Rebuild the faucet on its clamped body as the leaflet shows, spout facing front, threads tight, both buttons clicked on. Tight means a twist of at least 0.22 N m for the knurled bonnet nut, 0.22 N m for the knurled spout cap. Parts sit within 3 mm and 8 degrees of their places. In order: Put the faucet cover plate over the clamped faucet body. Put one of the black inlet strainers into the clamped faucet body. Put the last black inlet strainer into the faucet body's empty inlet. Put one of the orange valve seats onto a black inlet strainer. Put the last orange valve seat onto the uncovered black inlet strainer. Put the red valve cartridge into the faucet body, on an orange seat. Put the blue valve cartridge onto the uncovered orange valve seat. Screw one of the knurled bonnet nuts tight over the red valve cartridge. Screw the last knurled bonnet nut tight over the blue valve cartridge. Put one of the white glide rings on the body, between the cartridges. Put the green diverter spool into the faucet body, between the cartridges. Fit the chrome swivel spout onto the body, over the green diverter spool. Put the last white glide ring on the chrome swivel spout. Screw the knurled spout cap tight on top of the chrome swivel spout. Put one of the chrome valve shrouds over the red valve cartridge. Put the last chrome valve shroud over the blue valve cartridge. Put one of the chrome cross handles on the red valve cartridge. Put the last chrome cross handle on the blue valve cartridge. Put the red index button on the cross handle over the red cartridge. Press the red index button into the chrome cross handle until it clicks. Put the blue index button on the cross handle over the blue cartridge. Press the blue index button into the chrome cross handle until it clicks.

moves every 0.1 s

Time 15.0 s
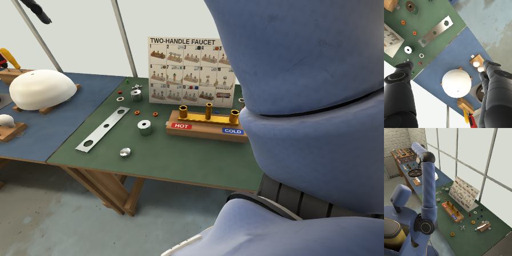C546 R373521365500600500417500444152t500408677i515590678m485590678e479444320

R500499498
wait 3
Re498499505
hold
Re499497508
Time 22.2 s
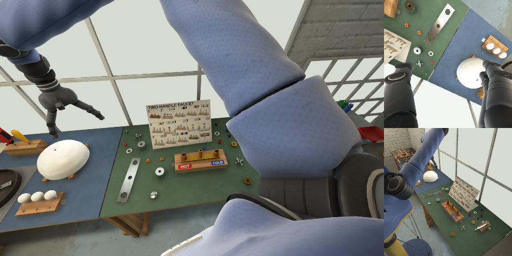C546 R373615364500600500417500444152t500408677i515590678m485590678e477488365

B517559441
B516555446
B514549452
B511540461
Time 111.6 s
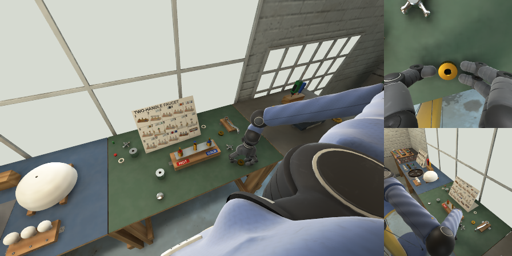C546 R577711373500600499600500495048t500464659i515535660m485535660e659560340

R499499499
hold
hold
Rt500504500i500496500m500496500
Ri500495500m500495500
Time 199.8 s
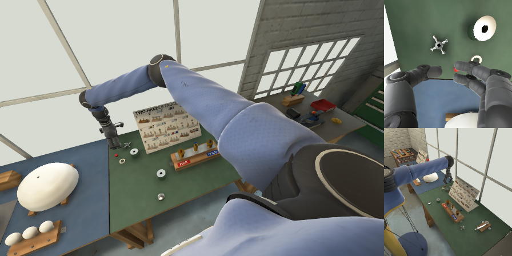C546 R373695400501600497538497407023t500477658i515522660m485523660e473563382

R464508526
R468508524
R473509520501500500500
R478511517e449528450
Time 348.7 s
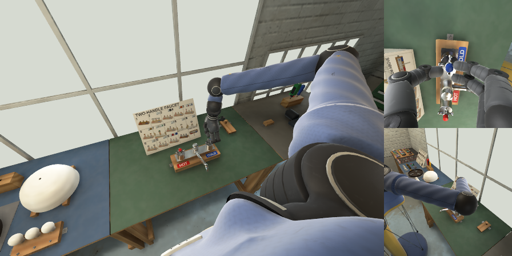C546 R527681399500600500537500407017t500479659i515519660m485519660e624554376

hold
Rt500505500i500495500m500495500
Rt500504500i500495500m500495500
Rt500503500i500495500m500495500
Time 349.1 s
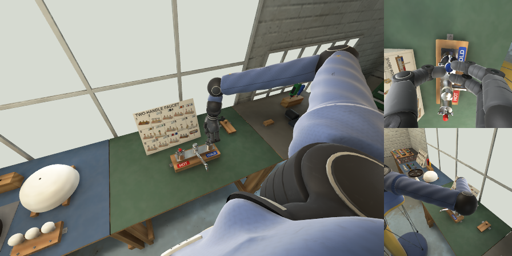C546 R527681399500600500537500407006t500485659i515514660m485513660e624554376

Rt500503500i500495500m500495500
Rt500504500i500495500m500495500
Rt500504500i500496500m500497500
R499500498t500500499i500499500m500499500
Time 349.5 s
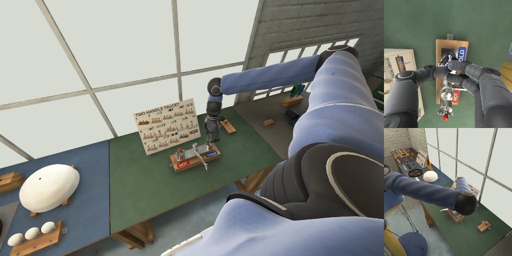C546 R527681399500600500537500407000t500489659i515508660m485507660e624554376

R499502498t500504497i500496498m500496498
R500504499t500509494i500492496m500492496
R500506499t500514491i500488493m500488493
R500507498t500512493m500490494
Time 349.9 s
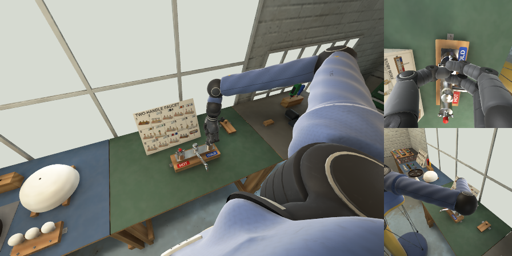C546 R527683399500600500537500407000t500494655i515504658m485503658e623555377

R500508498
R501511498i500491495m500491495
R501513498t500511495
R501514497t500510496i500492497
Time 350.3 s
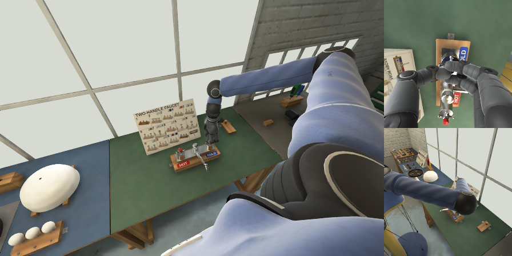C546 R526685400500600500538500407000t500495653i515502655m485503656e623555378

R502515497
R502515497
Rm500492497
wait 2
R502508497t500507498i500494499m500494498
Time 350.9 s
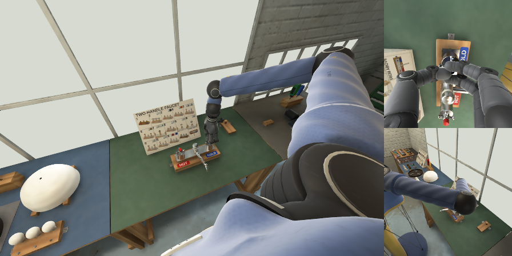C546 R526685401500600501538500407000t500495652i515503654m485502656e623556379

R502501497t500498503i500504503m500504501
R502495497t500487506i500514505m500513504
R501490496t500483507i500518505m500514503
R500488494m500516503
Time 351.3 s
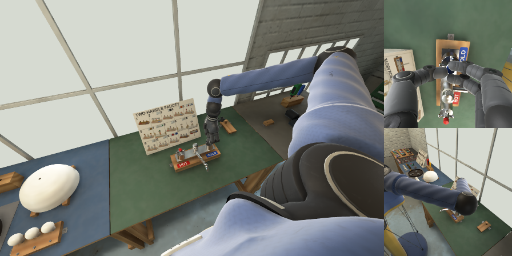C546 R527683399500600500537500407005t500485657i515513659m485512659e624555376

R498490493t500493501m500511501
R497495492m500505501
R496498494
R497500497
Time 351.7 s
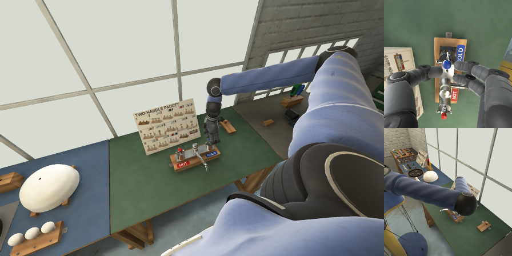C546 R526681397500600500537500407021t500478658i515521660m485521660e623555377

R499501498
R500503498
R500505498
R500505499
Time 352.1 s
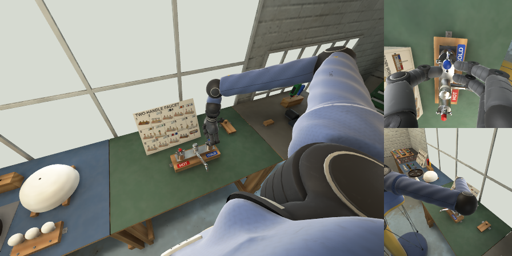C546 R526683397500600500537500407021t500478658i515521660m485521660e623555377

R500503499
R500501498
Re501495499
hold
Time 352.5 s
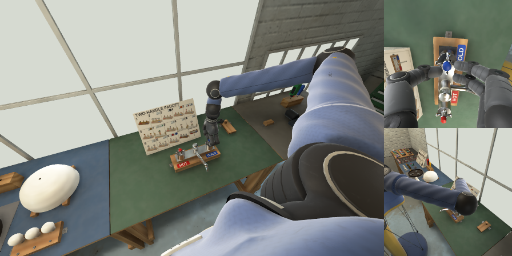C546 R526684397500600500537500407021t500478658i515521660m485521660e623555377

hold
R499499499t500506501i500495500m500496500
Rm500495500
Rt500506500i500495500m500495500
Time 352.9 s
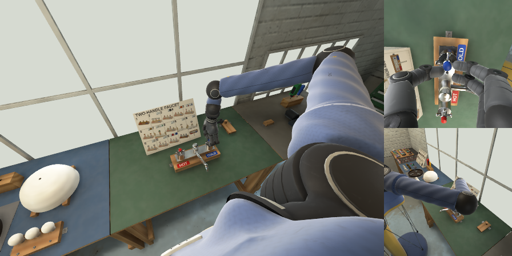C546 R525684397500600500537500407014t500481659i515518660m485518660e622555377

Rt500499500i500495500m500495500
Rt500499499i500495500m500495500
Ri500498500m500495500
Ri500500499m500495500
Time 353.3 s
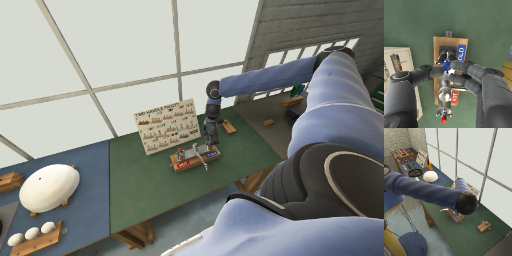C546 R526684397500600500537500407010t500481659i515514661m485512660e623555377

Rm500495500
Rt500502499i500498499m500500499
Rt500503499i500496499m500500499
R500498498t500503499m500500499
R500497498
